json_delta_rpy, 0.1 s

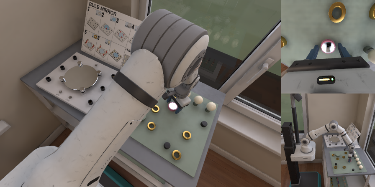R 640 -82 24, 1 0 -100, 44 90 0, 66. Base. Camera 205 -106 671, 50 26 -82, 56 -82 8

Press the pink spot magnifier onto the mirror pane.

{"arm": {"position": {"x": -0.3, "y": 0.0, "z": -0.6}}}
